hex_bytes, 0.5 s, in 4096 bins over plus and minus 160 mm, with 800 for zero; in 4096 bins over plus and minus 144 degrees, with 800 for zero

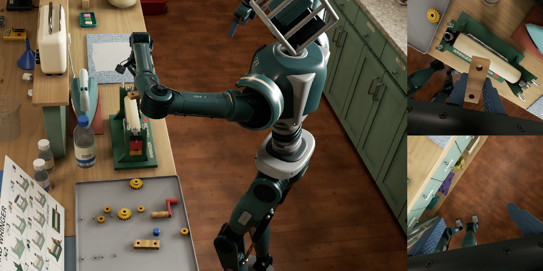R 238 1092 1952, -23 96 12, 50 1 87, 110. L -122 1161 1560, 1 100 0, -51 1 86, 27. Base. Camera 2286, 6 65 76, 100 -9 0

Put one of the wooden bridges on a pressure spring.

8008008008008008000006B5E3D80B8047FF8E8D8A800800800
